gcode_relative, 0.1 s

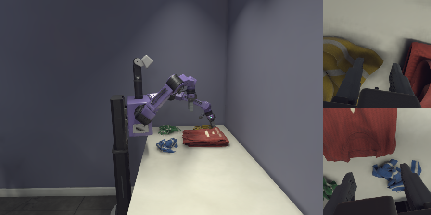R 446 -21 1091, 0 0 -100, -16 -99 0, 70. L 723 194 861, 33 -8 -94, -10 -99 5, 42. Base. Camera -1 -1587 1456, 14 97 -21, 99 -15 -3

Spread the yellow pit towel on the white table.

T2 G91 G1 X0.2 Y-0.1 Z-6.1
